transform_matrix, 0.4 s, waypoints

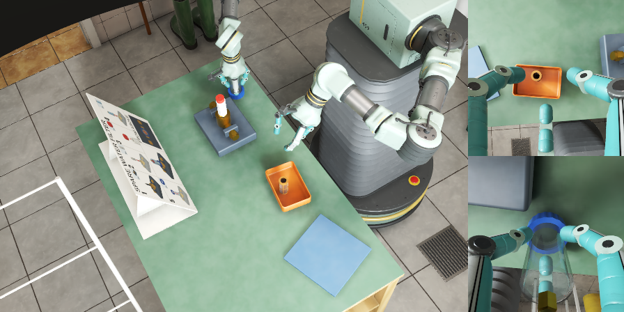R 503 -238 44, 0 0 -100, -39 -92 0, 39, tips 0 -26 148, 24 14 148, -25 14 148. L 541 173 252, 54 -5 -84, 35 -90 28, 55, tips 0 36 146, 31 -18 147, -31 -18 146. Camera 1020 938 1603, -20 -50 -84, -87 49 -9
right matrix: 0.922 -0.387 0.004 0.503 -0.387 -0.922 0.001 -0.238 0.003 -0.003 -1.000 0.044; gripper: 0.039; thumb: 0.000 -0.026 0.148; index: 0.024 0.014 0.148; middle: -0.025 0.014 0.148
left matrix: 0.765 0.349 0.541 0.541 0.442 -0.896 -0.048 0.173 0.468 0.275 -0.840 0.252; gripper: 0.055; thumb: 0.000 0.036 0.146; index: 0.031 -0.018 0.147; middle: -0.031 -0.018 0.146

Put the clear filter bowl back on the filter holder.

right matrix: 0.938 -0.346 0.002 0.503 -0.346 -0.938 0.002 -0.238 0.001 -0.002 -1.000 0.056; gripper: 0.022; thumb: 0.000 -0.010 0.139; index: 0.004 0.002 0.137; middle: -0.004 0.002 0.137
left matrix: 0.766 0.349 0.541 0.541 0.442 -0.896 -0.049 0.172 0.467 0.276 -0.840 0.252; gripper: 0.056; index: 0.032 -0.017 0.146; middle: -0.031 -0.018 0.147
